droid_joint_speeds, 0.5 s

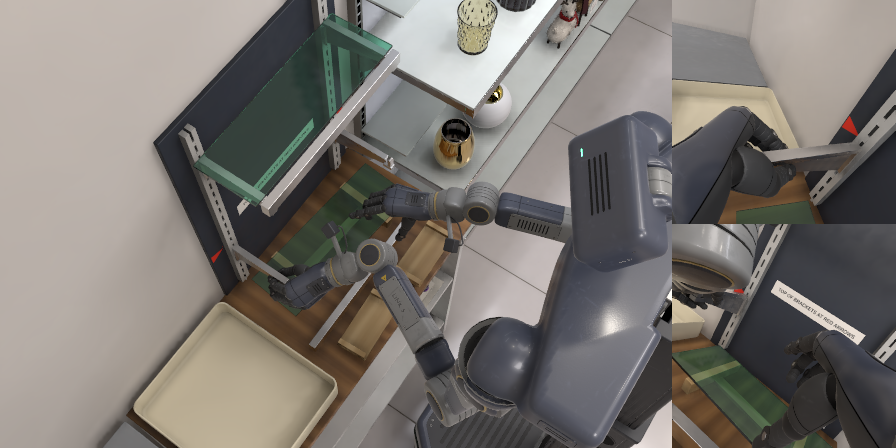R joints -36 -12 18 103 22 -23 -11, 475 -46 974, 44 32 -84, 81 27 53, 84, tips 15 -12 123, 21 106 124, 4 68 123, -14 67 122, -29 64 112. L joints -18 15 -9 77 -60 -74 143, 581 176 978, 81 3 -59, -1 -100 -6, 0, tips 14 -40 124, 18 -52 125, 4 -52 124, -12 -47 120, -27 -55 109. Torso joints 726. Base. Camera 29 594 2528, 30 -34 -89, -81 -58 -5

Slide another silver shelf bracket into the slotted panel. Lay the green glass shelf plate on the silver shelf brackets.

[0.00, 0.00, 0.00, 0.00, 0.00, 0.00, 0.00, 0.21, 0.000, 0.000, 0.000, 0.000, 0.000, 0.000, 0.002, -0.027, -0.015, 0.005, -0.030, -0.013, 0.009, -0.026, -0.008, 0.00, 0.00, 0.00, 0.00, 0.00, 0.00, 0.00, 0.54, 0.020, 0.138, 0.026, -0.001, -0.045, 0.018, -0.001, -0.030, 0.014, -0.001, -0.020, 0.003, -0.002, -0.024, 0.002, 0.000, 0.000, 0.000, 0.000]
